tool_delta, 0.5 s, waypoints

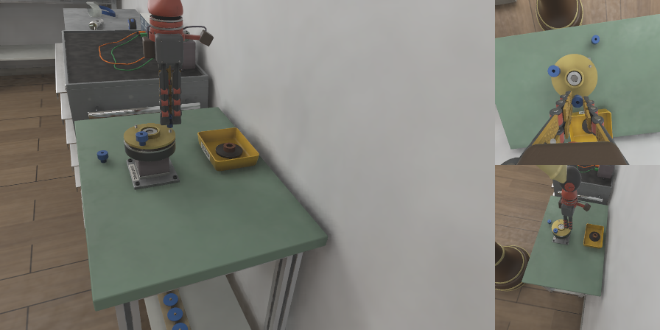R -146 355 749, 0 100 0, -32 0 95, 22. Camera 507, 5 54 84, 100 -9 0

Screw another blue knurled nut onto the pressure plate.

R500499510500500500478
